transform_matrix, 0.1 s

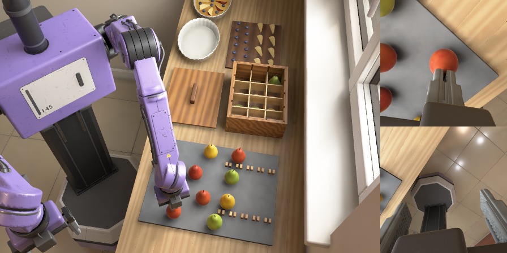R 553 -207 399, 0 0 -100, 0 -100 0, 94. L 528 109 95, 0 0 -100, -29 -96 0, 3. Base. Camera 929 -111 1205, -45 33 -83, 60 80 -1
right matrix: 1.000 0.000 -0.001 0.553 0.000 -1.000 0.000 -0.207 -0.001 0.000 -1.000 0.399; gripper: 0.094
left matrix: 0.958 -0.285 -0.003 0.528 -0.285 -0.958 -0.003 0.109 -0.002 0.004 -1.000 0.095; gripper: 0.003
base: 0.000 0.000 0.000

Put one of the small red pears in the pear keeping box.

right matrix: 1.000 0.000 0.000 0.553 0.000 -1.000 0.000 -0.207 0.000 0.000 -1.000 0.399
left matrix: 0.959 -0.285 -0.002 0.528 -0.285 -0.958 -0.004 0.109 0.000 0.004 -1.000 0.135; gripper: 0.006
